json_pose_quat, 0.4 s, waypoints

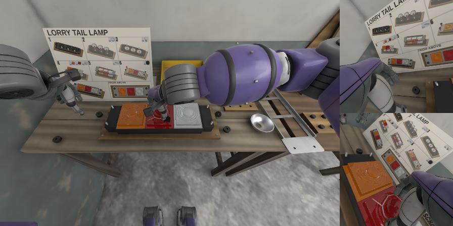R 428 42 70, 0 0 -100, 85 52 0, 56, tips 15 11 124, 23 82 125, 6 82 125, -10 40 66. L 417 310 118, 0 0 -100, -84 -54 0, 52, tips 15 -13 124, 23 -80 125, 6 -81 125, -10 -40 66. Base. Head 0 54. Camera 155 0 435, 58 0 -81, 0 -100 0
{"right": {"position": [0.428, 0.042, 0.070], "rotation": [0.001, 0.490, 0.872, -0.001], "gripper": 0.056, "thumb": [0.015, 0.011, 0.124], "index": [0.023, 0.082, 0.125], "middle": [0.006, 0.082, 0.125], "ring": [-0.010, 0.040, 0.066]}, "left": {"position": [0.417, 0.310, 0.118], "rotation": [0.000, -0.879, 0.477, 0.001], "gripper": 0.052, "thumb": [0.015, -0.013, 0.124], "index": [0.023, -0.080, 0.125], "middle": [0.006, -0.081, 0.125], "ring": [-0.010, -0.040, 0.066]}, "base": [0.000, 0.000, 0.000], "head": [-0.001, 0.948]}

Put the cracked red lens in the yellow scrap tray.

{"right": {"position": [0.428, 0.042, 0.068], "rotation": [0.001, 0.494, 0.869, 0.002], "gripper": 0.042, "thumb": [0.015, 0.021, 0.124], "index": [0.023, 0.074, 0.125], "middle": [0.006, 0.074, 0.125]}, "head": [-0.001, 0.946]}
